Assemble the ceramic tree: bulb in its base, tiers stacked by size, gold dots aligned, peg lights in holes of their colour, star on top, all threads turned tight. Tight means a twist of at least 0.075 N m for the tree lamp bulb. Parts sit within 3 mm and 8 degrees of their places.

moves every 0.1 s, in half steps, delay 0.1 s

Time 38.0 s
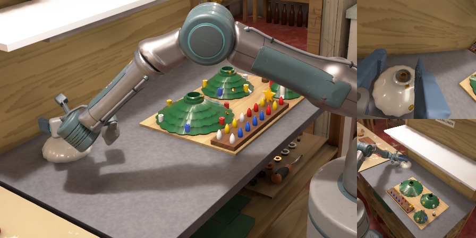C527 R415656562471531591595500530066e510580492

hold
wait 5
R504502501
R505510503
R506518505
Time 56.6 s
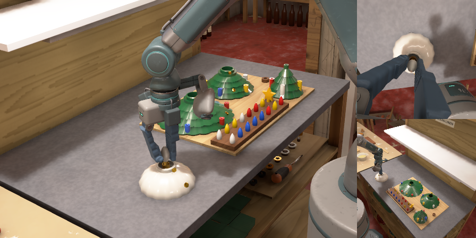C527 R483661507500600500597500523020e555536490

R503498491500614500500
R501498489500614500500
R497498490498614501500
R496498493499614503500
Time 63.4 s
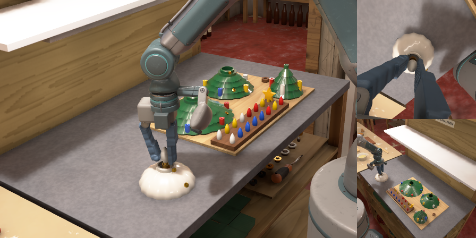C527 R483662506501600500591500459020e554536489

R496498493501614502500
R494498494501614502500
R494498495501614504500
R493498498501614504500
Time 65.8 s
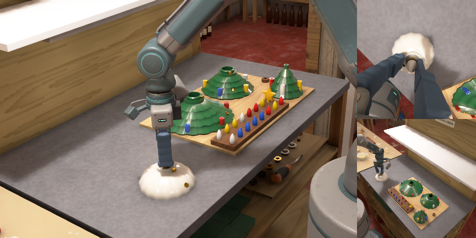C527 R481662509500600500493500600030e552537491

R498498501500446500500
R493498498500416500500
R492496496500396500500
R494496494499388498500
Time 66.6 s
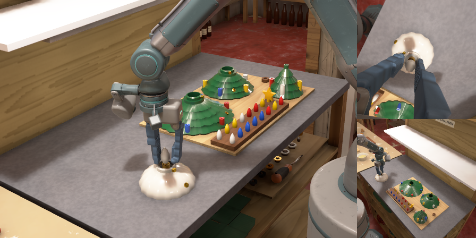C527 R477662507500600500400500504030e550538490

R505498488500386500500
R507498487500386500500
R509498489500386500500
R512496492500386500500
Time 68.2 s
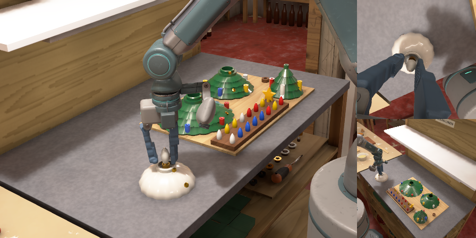C527 R484662508500600500596500529030e555536490

R497498509500390500500
R495498506502408499500
R494496502502432499479
R497498499500464500500
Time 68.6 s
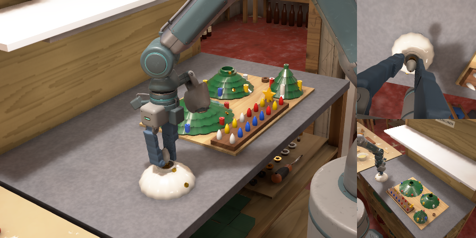C527 R482662509500600500559500581030e554536491

R500498500501488502500
hold
hold
hold
R504498499498528501500
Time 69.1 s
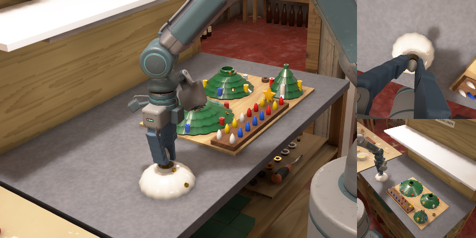C527 R482662509500600500550500587020e553536491

R505498496498558501500
R506498494501584502500
R506498492501604502500
R505498490499614503500
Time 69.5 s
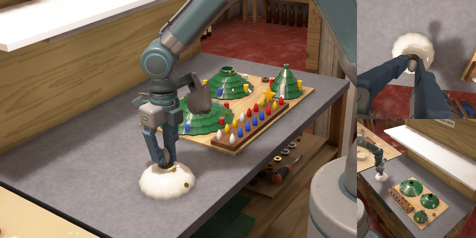C527 R483662508500600501579499562020e554536490

R503498491499616503500
R501498491499614503500
R499498490499614503500
R498496492499614503500
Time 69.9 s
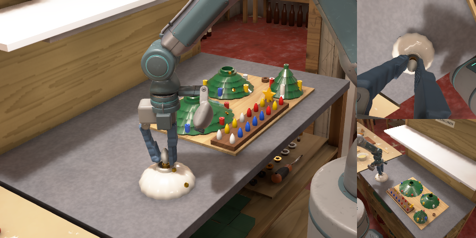C527 R483662506500600500598500480020e554536490

R496496493499614503500
R494496494501614502500
R494496495501614502500
R493496498501614504500
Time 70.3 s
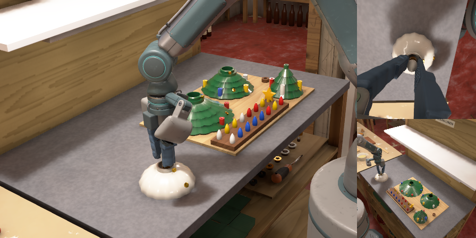C527 R481663504501600500538499408020e553537489

R494496500501614504500
R494496502503614501500
R495496504503614501500
R495496506503614501500
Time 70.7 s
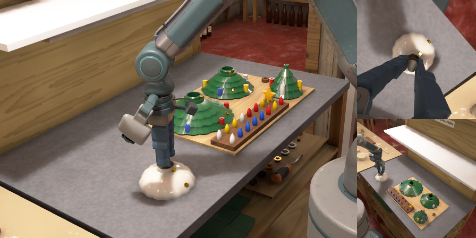C527 R480663504501600499464500407020e552537489

R496496508503614501500
R498496507503614501500
R500496508503614501500
R502496508500614500500
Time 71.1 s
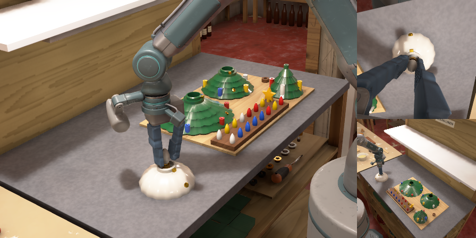C527 R478663506500600500405500467020e551538490

R504496507500614500500
R506496506502614499500
R508496506502614499500
R508496506500614500500
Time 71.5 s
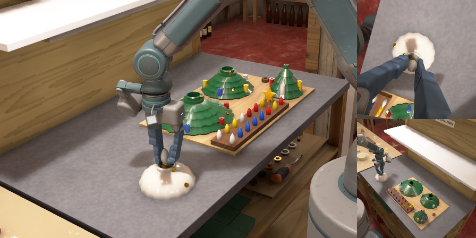C527 R479663508500600500420500560020e551538491

R509496503500610500500
R509496501502594499500
R506496500502570499510
R504496501500538500500
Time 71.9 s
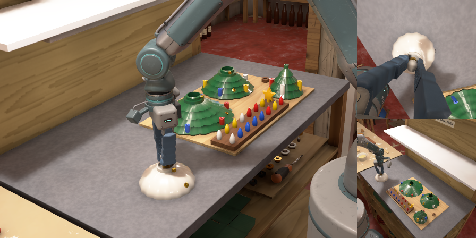C527 R480663509500600500477500597020e552537491

R502496499
hold
R502498499500494500500
R500498500500474500500
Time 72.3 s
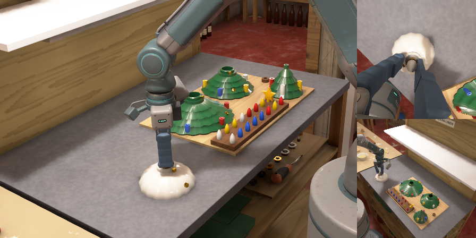C527 R481663509500600500494500600030e552537491

R498498501500450500500
R496498499500424500500
R493498498500404500500
R494496494500394500500
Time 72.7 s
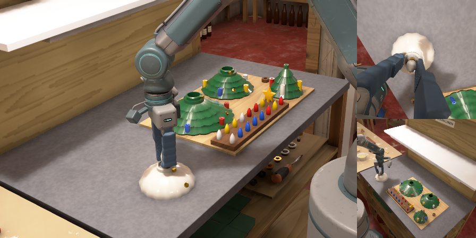C527 R479663509500600500459500591030e551538491

R495496491500394500500
R497496490500394500500
R499498490500394500500
R500498487500394500500
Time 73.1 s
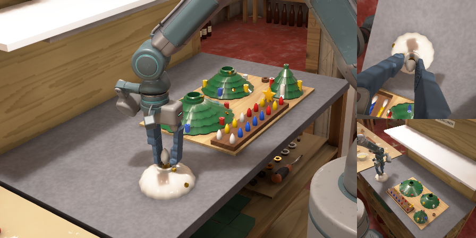C527 R478663508500600500403500524030e550538491

R505498488500396500500
R507496489498396501500
R507496489498394501500
R510498491500394500500
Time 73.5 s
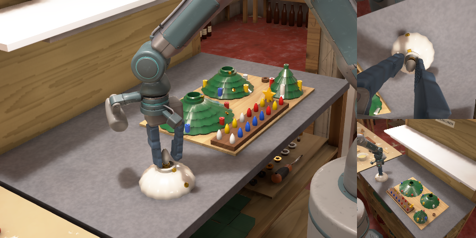C527 R478663505500600500415500447030e551538490

R512498492500394500500
R513498494500394500500
R513496496499398498500
R511496501499416498500
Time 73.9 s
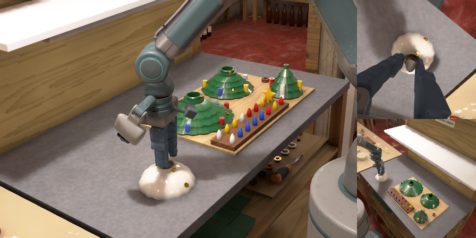C527 R480663504500600500470500405030e552537489

R508498504500438500479
R506498505500466500500
R504498501500488500500
hold
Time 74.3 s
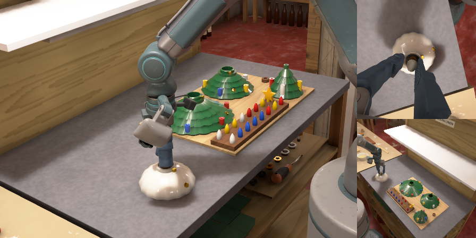C527 R481663504500600500518500402020e553537489

hold
hold
hold
hold
R502496499500520500500
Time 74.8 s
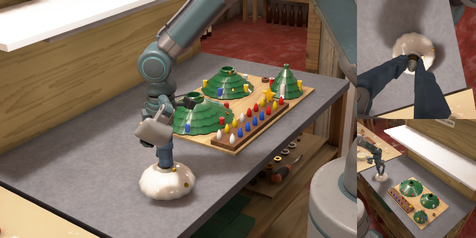C527 R481663504500600500518500402020e553537489

R500496500500542500500
R498496501501562502500
R498498501501576502500
R496498501500582500500
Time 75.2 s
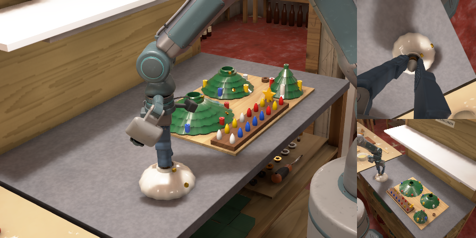C527 R480663504500600500490500400020e552537489

R496498501502582499500
R499498503503570501500
R501496502501554502500
R501496502500542500500
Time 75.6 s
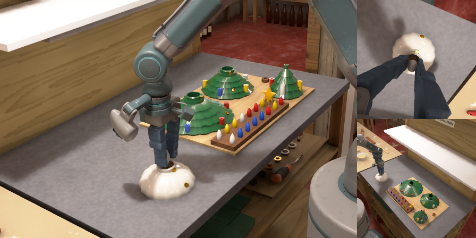C527 R479663505500600500437500423020e551537490

R500496500500536500500
R502496499501526502500
R502496499500518500500
R502496499500514500500
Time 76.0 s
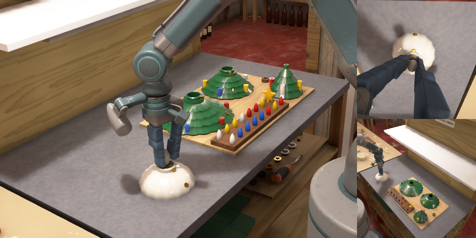C527 R479663505500600500417500444020e551538490

R502496499502512499500
R502496499502512499500
R502496499500514500500
R502496499501522502500
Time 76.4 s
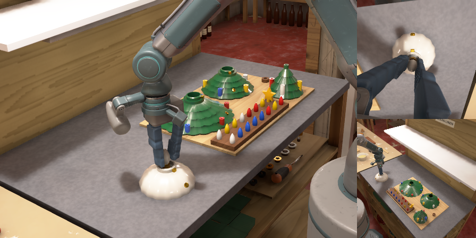C527 R478663506500600500412500452020e551538490

R501496502500530500500
R501496502500534500500
R501496502501536502500
R501496502500536500500
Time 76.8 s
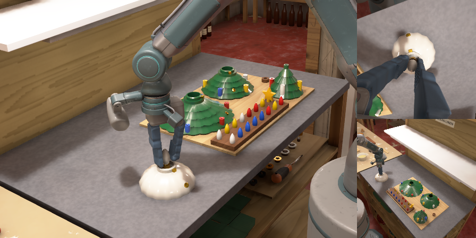C527 R478663506500600500404500473020e551538490

R501498502500538500500
R501496502503538501500
R501496502502536499500
R502496499500526500500
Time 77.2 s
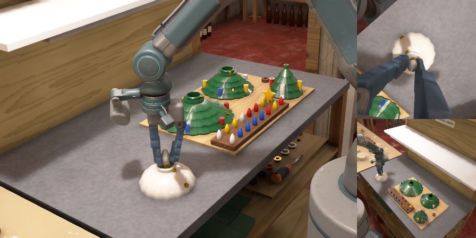C527 R478663507500600500400500501020e550538490

R502498499501490502500
hold
R502498499500492500500
hold
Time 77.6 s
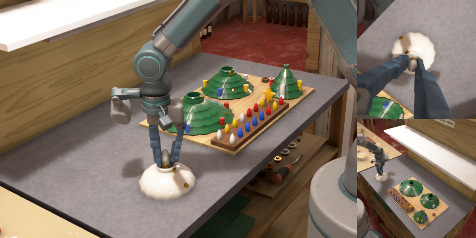C527 R478663507500600500400500500020e551538490

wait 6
R502498499500498500512
hold
hold
hold
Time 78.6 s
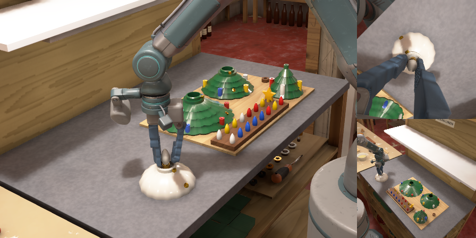C527 R478663507500600500400500500031e551538490

R504494501
R500484500
R500472500
R500456500
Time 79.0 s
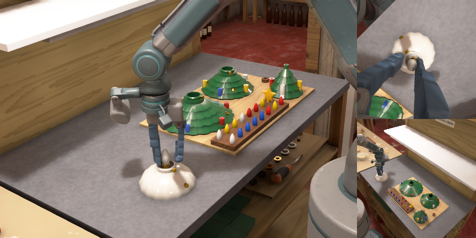C527 R478662507500600500400500500032e551538490

R503448501500500500540
R503454503500500500540
R505468511501496502540
R510476531503486501538
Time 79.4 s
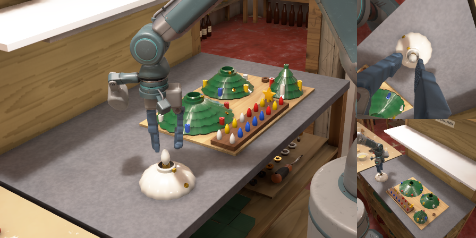C527 R478653507500600500400500499041e556535489

R516480552503476503500
R520482578504466505500
R525482593504458507500
R527482600502454508500
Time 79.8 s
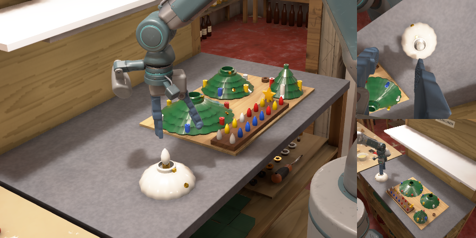C527 R481648521496600502402497478079e561533494

R527482599502456508500
R522486583504464507500
R518490565504470505500
R516494552501476504500
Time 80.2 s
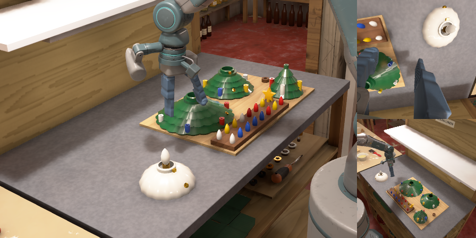C527 R486645539490600501413492452079e564533499

R516500552501476504500
R518506565502470506500
R522510583500462506500
R527512600498456507500
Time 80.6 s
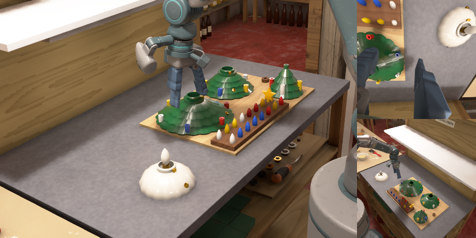C527 R489646554486599499428489432079e565535507

R529512606499452509500
R527512594499456509500
R524510576500464506500
R517510553501474504500
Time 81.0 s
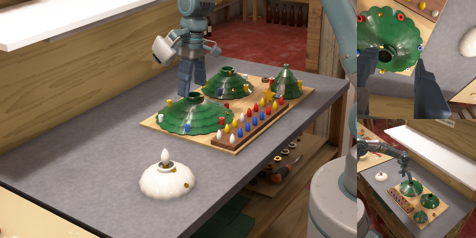C527 R495649576481598491455483412079e564541521

R510508532501484502500
R505504515500492500500
hold
hold
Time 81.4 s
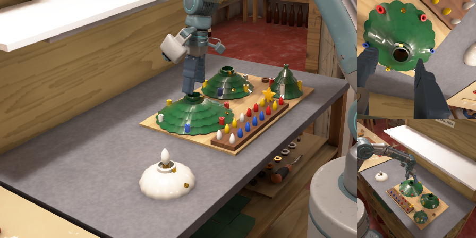C527 R497651582481597489465483408079e563543524

hold
hold
hold
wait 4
R503508501
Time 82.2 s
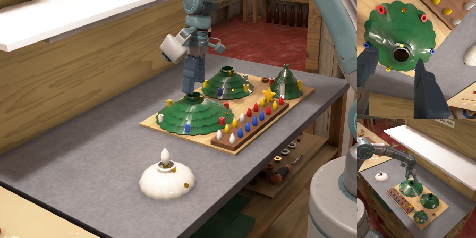C527 R497651583481598489465483408079e563543524

R503518501
R503530501
R503534501501500502500
R505532503
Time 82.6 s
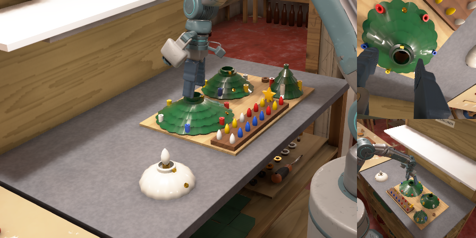C527 R497655583481598489465483408079e562544526

R505524503
R503512503
R503502501500500500460
R502496499500500500460
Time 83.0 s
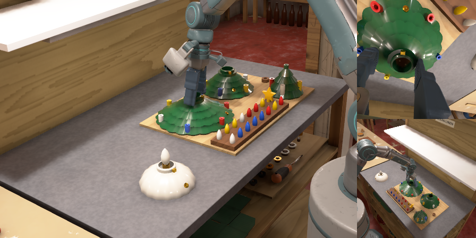C527 R498661584480597489465483408079e561546528

R502496499500500500460
R500496500500500500460
R501498497498500501490
R499500498498500501490
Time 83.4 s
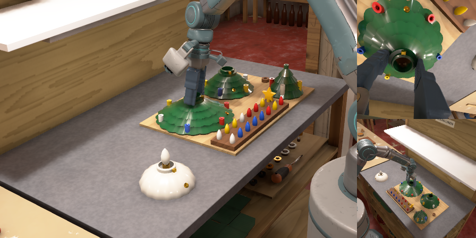C527 R498661584481598490465483408061e561546528

R499498498498500501490
R499490498499500503490
R501482497
R500470492498502501500
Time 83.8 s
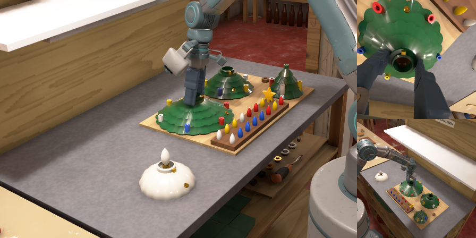C527 R497660584481597489465483408061e561546528

R498462482
R492454463502504499500
R490450442500508500500
R484444423499512498500
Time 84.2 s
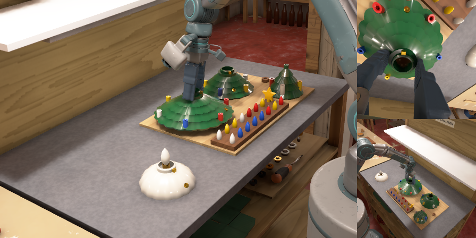C527 R496654580480597489463482409061e563543524

R480442408497512497500
R477442400497512497500
R480446402497514499500
R483452411497514499500
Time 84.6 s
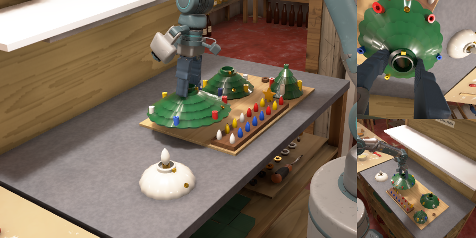C527 R492643561481598489453481414061e566535511

R484462423497512499500
R486476442498510501500
R491486459500506500500
R497490478500504500500
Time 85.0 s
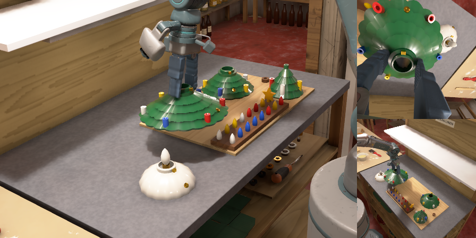C527 R487636543481597489445480419061e570531500

hold
hold
hold
hold
